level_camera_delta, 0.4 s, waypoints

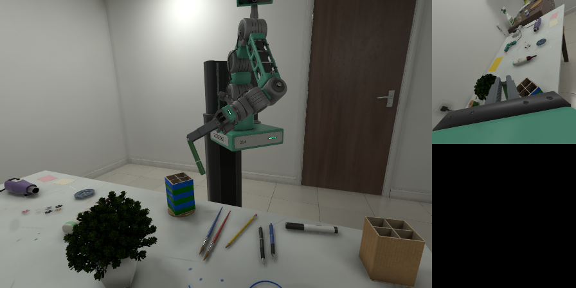R -81 141 637, -84 38 -38, -20 44 88, 15. Camera 392, -1 25 97, 100 4 0

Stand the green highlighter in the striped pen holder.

R461498523540491543494
